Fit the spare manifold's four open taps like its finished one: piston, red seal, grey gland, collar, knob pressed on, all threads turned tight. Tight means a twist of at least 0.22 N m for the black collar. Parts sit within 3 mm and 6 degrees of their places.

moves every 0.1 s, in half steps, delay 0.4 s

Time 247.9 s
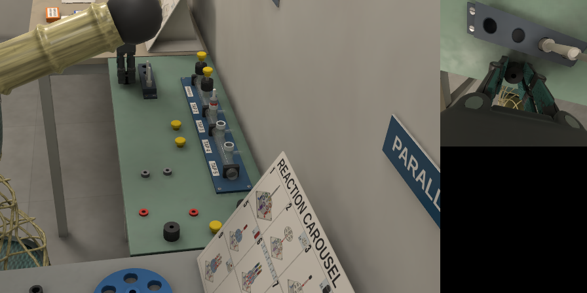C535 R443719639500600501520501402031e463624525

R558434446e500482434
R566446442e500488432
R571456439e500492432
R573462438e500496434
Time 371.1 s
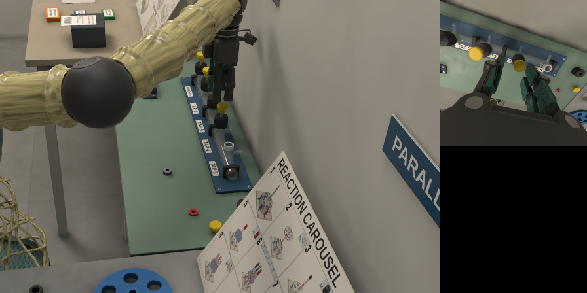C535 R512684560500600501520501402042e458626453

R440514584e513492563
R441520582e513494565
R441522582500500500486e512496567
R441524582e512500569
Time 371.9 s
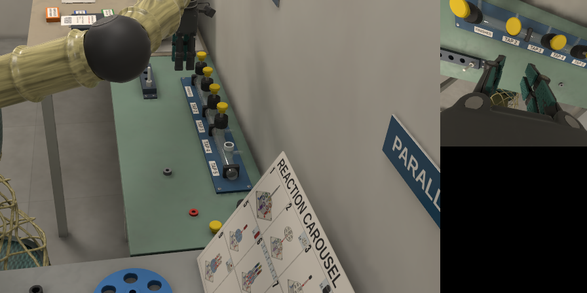C535 R485683597500600500520500402042e462619479

R456534563e504508561
R469528542e505512540
R482520522e503508521
R494512509
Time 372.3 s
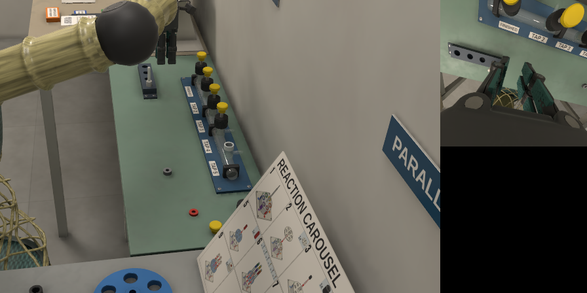C535 R473689615500600500520500402028e464620495

R500506502
hold
hold
hold
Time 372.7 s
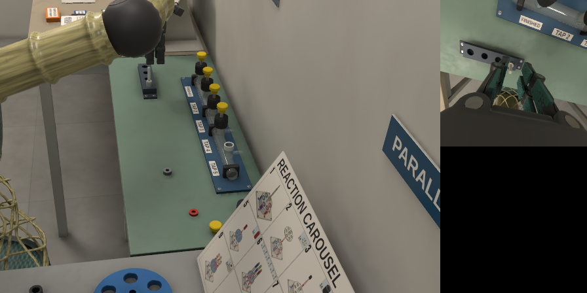C535 R465696625500600500520500402028e465622505

R500502500
R500516500
R500532500
R500542502e509522504
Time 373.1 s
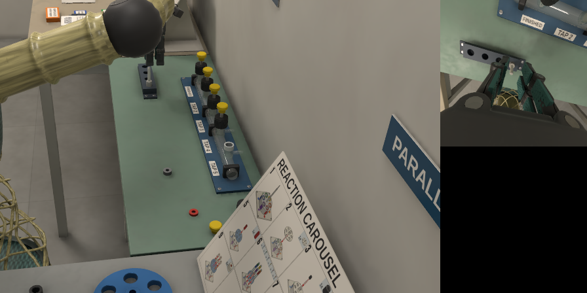C535 R465697625500600500520500402028e465622506

R498542501e510526502
R498530500
R500516500
hold
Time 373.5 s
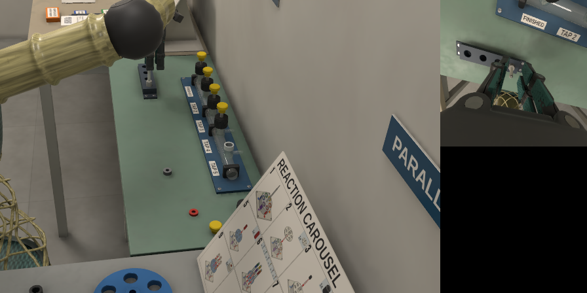C535 R465701625500600500520500402028e465623506

R500502500
R500500500500500500472
hold
hold
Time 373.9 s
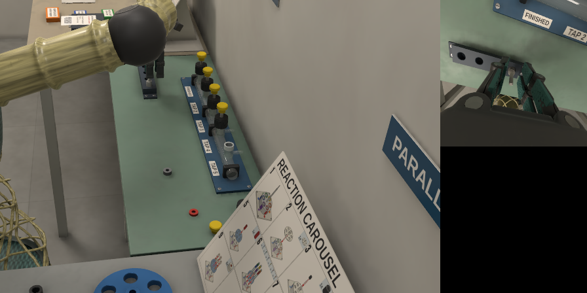C535 R465707625500600500520500402028e467627507

hold
hold
hold
R500488500
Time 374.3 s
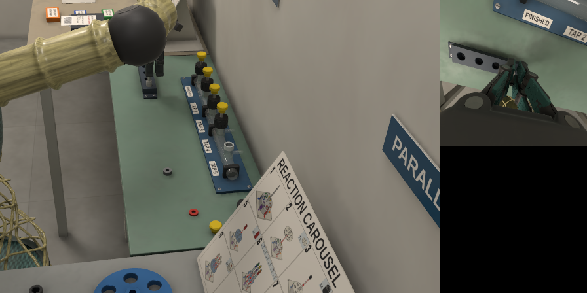C535 R465707625500600500520500402007e467627507

R500474500
R500464498e495486495
R501462494e497488489
R513468479e498490475
R524474461e498492458
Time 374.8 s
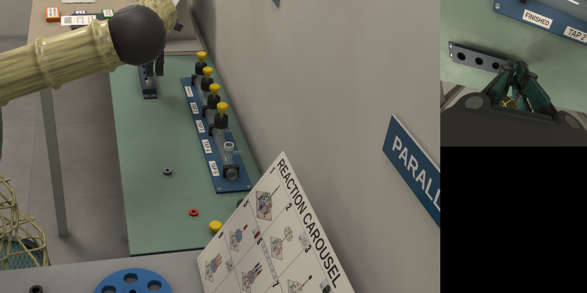C535 R465706625500600500520500402006e467626507

R538478439e497494435
R548476423e496496425
R552474416e495498420
R552476416e492498422
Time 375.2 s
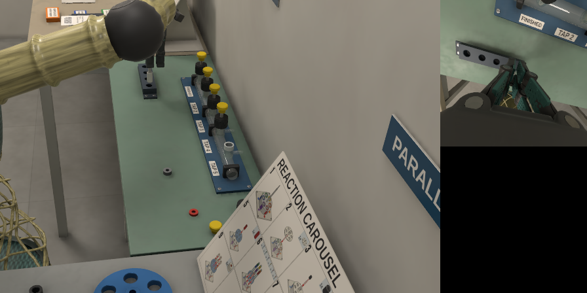C535 R467699623500600500520500402006e466623504

R553476416e490500423
R553478416e487502427
R553478416e485502428
R552478416e484504430
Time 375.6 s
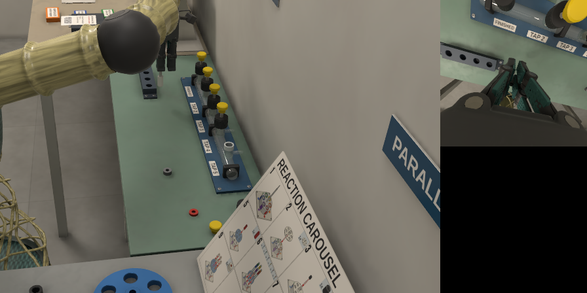C535 R476693608500600501520501402006e465622488

R552480416e484504432
R553482416e483504436
R553482416e482506440
R554482414e481508442
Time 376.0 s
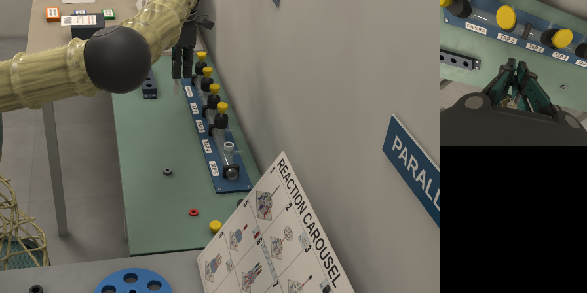C535 R488689589500600501520501402006e462623471

R554482414e480508446
R554484414e480508448
R553488416e481510452
R553490416e482510456
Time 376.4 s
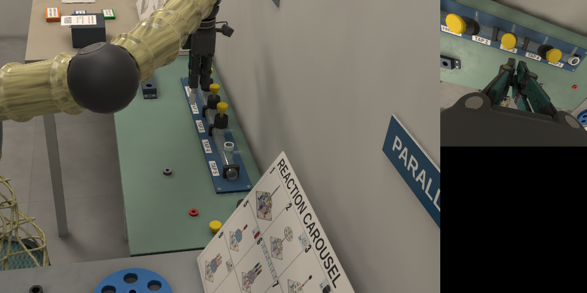C535 R500684570500600501520501402006e458624457

R551496420e485512461
R544502430e488514466
R530510454e491510477
R516514475
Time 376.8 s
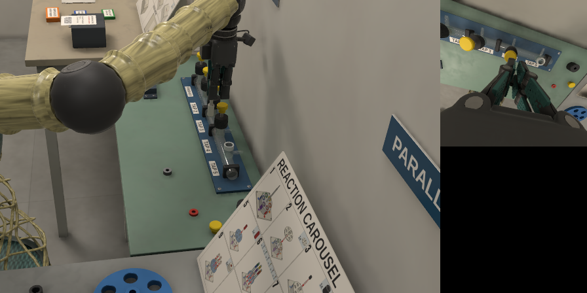C535 R512681551500600501520501402006e454626445

R506512491
R500508498500500500500
R500506502
R500504502
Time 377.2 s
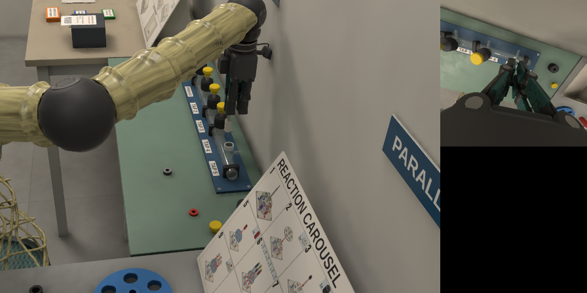C535 R521681537500600500520501402006e451629438

hold
hold
hold
R500510500
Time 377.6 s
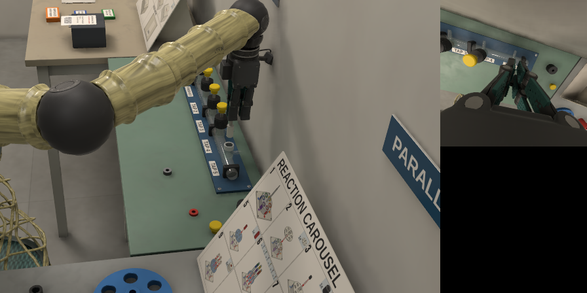C535 R522684535500600500520500402006e451630437

R502520500
R502524500
R500522502
R498520501e503514497
R500520502e503514497
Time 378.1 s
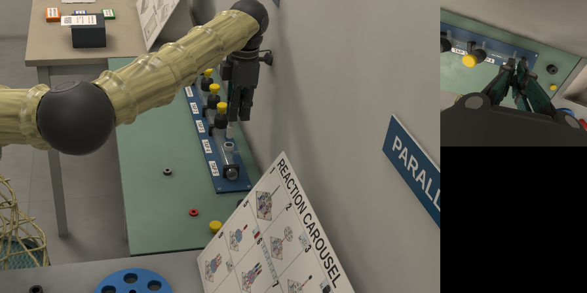C535 R522685535500600500520500402006e451630437

R500526500e503514497
R500528500e503514497
R498526501
R498522501
